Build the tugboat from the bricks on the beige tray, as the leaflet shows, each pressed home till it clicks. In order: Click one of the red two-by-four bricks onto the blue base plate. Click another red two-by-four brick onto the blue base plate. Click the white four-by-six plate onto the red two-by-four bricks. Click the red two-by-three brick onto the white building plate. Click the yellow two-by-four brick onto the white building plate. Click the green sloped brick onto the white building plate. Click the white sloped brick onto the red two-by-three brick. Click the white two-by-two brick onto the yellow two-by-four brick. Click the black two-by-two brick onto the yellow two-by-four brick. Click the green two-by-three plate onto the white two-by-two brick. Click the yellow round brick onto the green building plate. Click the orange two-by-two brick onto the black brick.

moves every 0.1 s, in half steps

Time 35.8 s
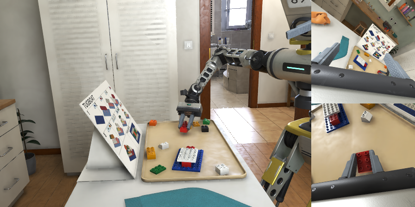C515 R526607531466562429410500543030e588537616 L585514414407536508491458590110e683536374

R502476438500492500500
R502480423500492500500
R500482414500490500500e468576474
R501484409500490500500e462580464
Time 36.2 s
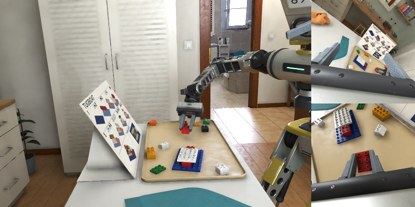C515 R526603513472562427407500536030e583550612 L585514414407536507491458590110e683536374

R501484406500490500500e456576453
R502486408500490500500e455574441
R502484408498490501500
R502484410500490500500
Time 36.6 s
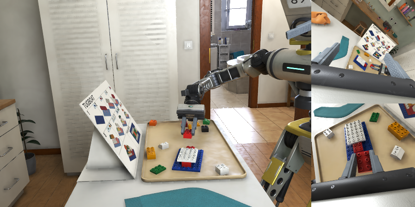C515 R526599493478561424404500529030e573567600 L585514414407536507491458590110e683536374

R502490420500490500500
R501500436500492500500
R501508459
R501512479500498500500
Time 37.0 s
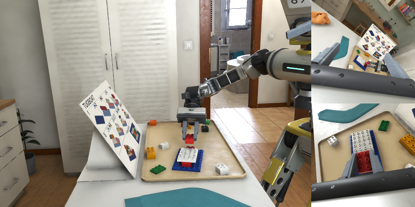C515 R526600481481562424403500524030e566574588 L585514414407536507491458590110e683536374

R501510492
R502508499
R501506502
hold
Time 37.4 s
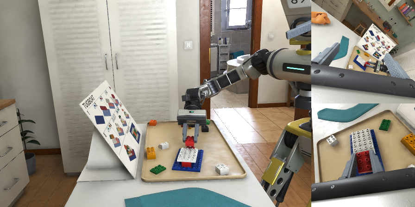C515 R526601480482562424403500524030e566575587 L585514414407536508491458590110e683536374

hold
hold
R500500500
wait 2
R500508500
R501514502
R501512502
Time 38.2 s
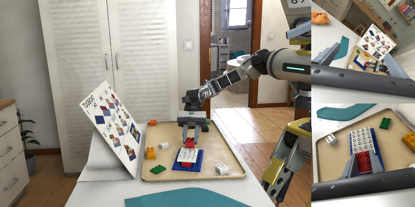C515 R526603480482562424403500524030e567576587 L585514414407536508491458590110e683536374

R500508500
R500506500
R500504500
R500504500
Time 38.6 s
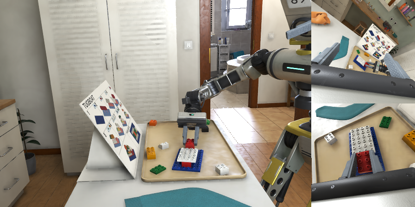C515 R526604480482562424403500524030e567576587 L585514414407536508491458590110e683536374

R500506500
R500510500
R500516500
R500520500503500500500
